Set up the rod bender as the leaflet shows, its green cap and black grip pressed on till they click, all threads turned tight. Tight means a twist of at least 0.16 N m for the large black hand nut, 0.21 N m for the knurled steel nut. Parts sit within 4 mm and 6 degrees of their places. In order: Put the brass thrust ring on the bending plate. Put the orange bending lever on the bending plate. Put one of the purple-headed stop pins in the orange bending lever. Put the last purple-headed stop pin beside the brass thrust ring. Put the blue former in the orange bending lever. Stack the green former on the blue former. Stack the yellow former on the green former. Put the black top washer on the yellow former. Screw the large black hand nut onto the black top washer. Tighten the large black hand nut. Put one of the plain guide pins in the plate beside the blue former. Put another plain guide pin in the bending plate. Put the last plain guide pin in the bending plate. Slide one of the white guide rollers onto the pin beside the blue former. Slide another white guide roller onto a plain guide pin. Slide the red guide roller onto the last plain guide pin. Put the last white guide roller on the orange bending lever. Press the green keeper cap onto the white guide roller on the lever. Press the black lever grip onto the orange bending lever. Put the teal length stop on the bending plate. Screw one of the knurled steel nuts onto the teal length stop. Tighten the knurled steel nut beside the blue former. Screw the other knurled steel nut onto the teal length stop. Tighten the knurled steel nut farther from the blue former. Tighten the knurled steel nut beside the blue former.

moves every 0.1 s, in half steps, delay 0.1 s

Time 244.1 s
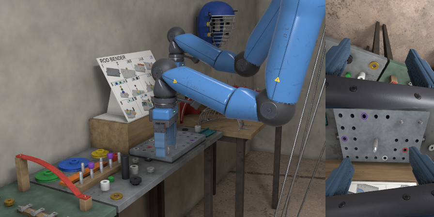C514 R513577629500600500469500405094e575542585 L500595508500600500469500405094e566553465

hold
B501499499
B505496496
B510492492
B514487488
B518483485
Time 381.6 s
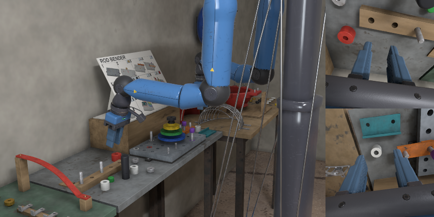C514 R545607684500600500449500414046e600557627 L448613570475596516449501414029e538557537

L448502408
L448502408501500503500
L452504410
L454504417501498503500
L462506431501498503500
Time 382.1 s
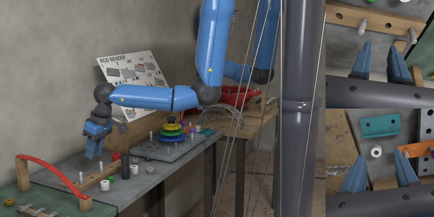C514 R545607684500600500449500414046e600557627 L434614544473595517449501414029e529557536

L473510451501500503500
L484508470501500503500
L493502488
L498500499499500502500
L502500501
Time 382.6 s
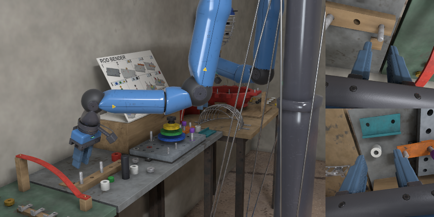C514 R545607684500600500449500414046e600557627 L429615534471594518449501414029e525556534

hold
L500506500
L500516500
L502528501
L502542501
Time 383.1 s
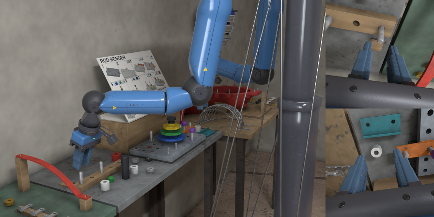C514 R545607684500600500449500414046e600557627 L429618534471594517449500414029e525556534

L502542501
L500532500
L500520500
hold
L500500500
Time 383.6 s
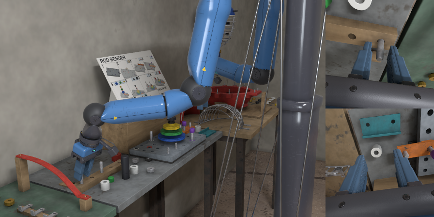C514 R545607684500600500449500414046e600557627 L429627535471594517449500414029e524556534

L500500500500500500472
hold
hold
hold
hold
hold
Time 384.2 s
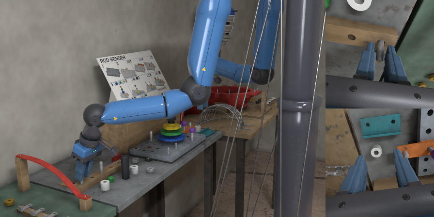C514 R545607684500600500449500414046e600557627 L429627535471594517449500414011e524556534

hold
hold
L500486500
L500470500
L500454500
L502444504500504500500
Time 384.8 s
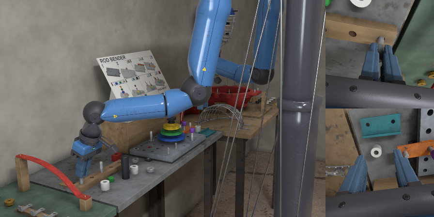C514 R545607684500600500449500414046e600557627 L429623535471594517449500414010e525556534

L507450522500506500500
L511464545502508501500
L516478570502508501500
L521488591500506500500
L526496599500506500500
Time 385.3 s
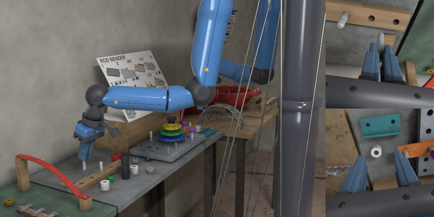C514 R545607684500600500449500414046e600557627 L432612547471594519444500417010e530557536

L526500599500508500500
L531502598500508500500
L537502596503508499500
L542502593503508499500
L546502590502508501500
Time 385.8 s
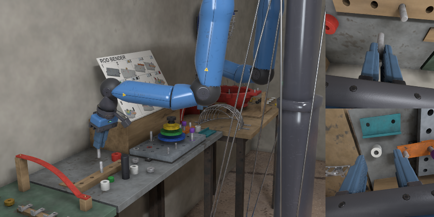C514 R545607684500600500449500414046e600557627 L441613575473594521439500421010e533557538

L553502586500508500500
L560502583501508498500
L565502579501508498500
L567502576501508498500
L565504572502506501500
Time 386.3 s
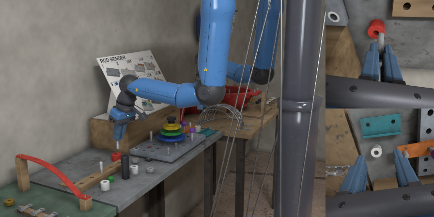C514 R545607684500600500449500414046e600557627 L457613598474594522433500426010e537557538

L559508566502506501500
L546510550501506498500
L528510533501506498500
L513506516
L505502503500502500500
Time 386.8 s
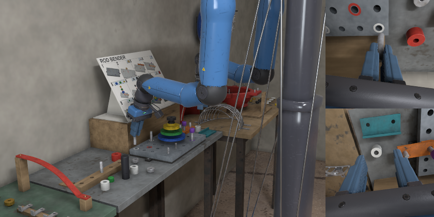C514 R545607684500600500449500414046e600557627 L469616612476594524429500429010e537557539

hold
hold
hold
hold
L497510501
L497522501
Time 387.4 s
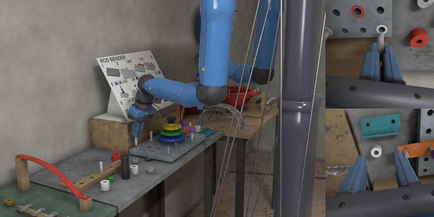C514 R545607684500600500449500414046e600557627 L469617613476594524429500430010e537557539

L498528499
L498530499
L500528500
L500522500
L500510500
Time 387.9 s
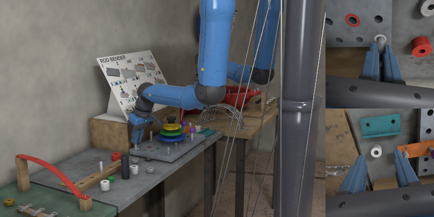C514 R545607684500600500449500414046e600557627 L469625612476594524429500430010e537557540

L500502500
hold
hold
L500500500501500498512
hold
L500500500500500500500
